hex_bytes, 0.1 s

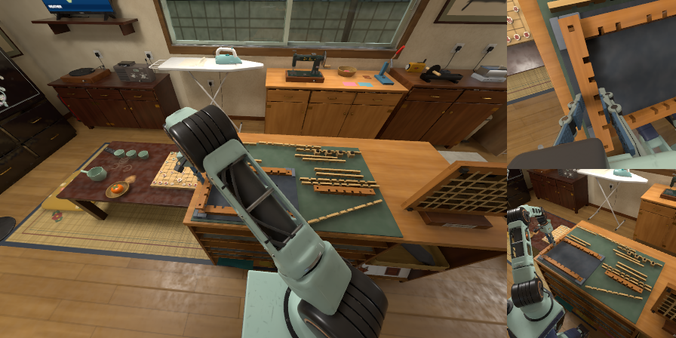R -217 617 490, 18 98 -2, 98 -18 -8, 32. Base. Head 5 48. Camera 695, 0 74 67, 100 0 0

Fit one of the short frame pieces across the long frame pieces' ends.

800800800800800800FFF800800800800800
